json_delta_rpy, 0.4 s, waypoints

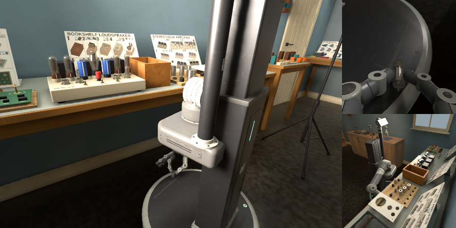R 240 -91 300, -22 76 -61, 96 28 0, 14, tips 0 -20 176, 30 116 164, 0 17 178, -30 116 164. Base. Camera -289 625 1086, 57 -71 -41, -77 -64 4

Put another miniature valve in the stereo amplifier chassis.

{"arm": {"grip": 0.00, "thumb": {"thumb_x": 0.0, "thumb_y": 5.2, "thumb_z": -2.0}, "index": {"index_x": 0.0, "index_y": -7.4, "index_z": 5.2}, "middle": {"middle_x": 0.0, "middle_y": -8.8, "middle_z": -3.5}, "ring": {"ring_x": 0.0, "ring_y": -5.6, "ring_z": 4.3}}, "base": {"forward": 0.2, "left": 0.0, "turn_left": 0.0}}
